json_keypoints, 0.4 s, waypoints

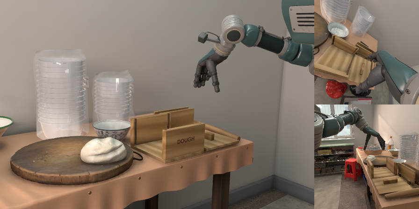R 523 26 235, -1 0 -100, 100 4 -1, 96, tips 15 -12 123, 21 106 124, 4 106 125, -13 107 122, -28 104 102. Base. Camera -576 774 446, 87 -44 -21, -45 -89 2
{"arm": {"points": [524.7, 25.6, 355.2, 465.5, 24.1, 235.7, 581.4, 28.2, 234.6], "thumb": [14.9, -12.0, 123.1], "index": [21.1, 105.6, 124.2], "middle": [3.9, 106.3, 125.3], "ring": [-12.5, 106.7, 121.6], "little": [-28.2, 104.4, 102.2]}, "base": [0.0, 0.0, 0.000]}

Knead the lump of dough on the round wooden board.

{"arm": {"points": [525.3, 27.0, 354.9, 466.0, 25.4, 235.5, 581.9, 29.5, 234.3]}, "base": [13.9, 56.7, 0.111]}
